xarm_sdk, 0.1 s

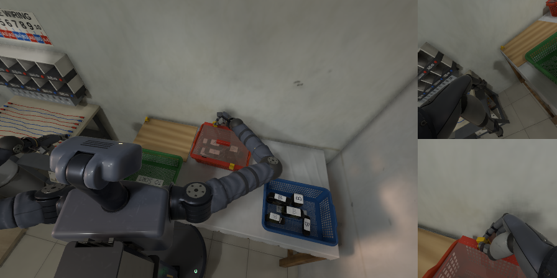R 652 -324 872, 21 54 -81, 96 -26 8, 2, tips 21 34 124, 18 56 125, 6 45 62, -10 43 56, -22 42 50. L 359 412 992, 0 0 -100, -98 20 0, 96, tips 15 12 123, 21 -106 124, 4 -106 125, -13 -107 122, -28 -104 102. Base. Camera -150 -250 1780, 60 -2 -80, -1 -100 2
right.set_servo_cartesian([651.8, -323.8, 872.4, 174.5, -35.2, 78.2])
right.set_gripper_position(15)
right.move_thumb(20.6, 33.8, 123.9)
right.move_index(17.6, 56.2, 125.3)
right.move_middle(6.5, 44.7, 62.2)
right.move_ring(-10.3, 42.8, 56.0)
right.move_little(-22.2, 41.7, 50.5)
left.set_servo_cartesian([358.6, 412.3, 992.1, -179.8, -0.2, -101.7])
left.set_gripper_position(850)
left.move_thumb(15.1, 12.0, 123.1)
left.move_index(21.1, -105.7, 124.2)
left.move_middle(4.0, -106.2, 125.3)
left.move_ring(-12.5, -106.9, 121.5)
left.move_little(-28.1, -104.4, 102.2)
base.move(0.0, 0.0, 0.0)

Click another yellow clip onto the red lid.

right.set_servo_cartesian([652.4, -325.6, 872.3, 175.0, -34.9, 77.9])
right.set_gripper_position(0)
right.move_thumb(17.3, 48.7, 118.9)
right.move_index(19.2, 40.4, 118.4)
right.move_middle(6.5, 44.8, 62.1)
right.move_ring(-10.6, 42.2, 55.6)
right.move_little(-21.9, 41.7, 50.3)
left.set_servo_cartesian([359.9, 411.4, 992.0, -179.9, -0.2, -101.7])
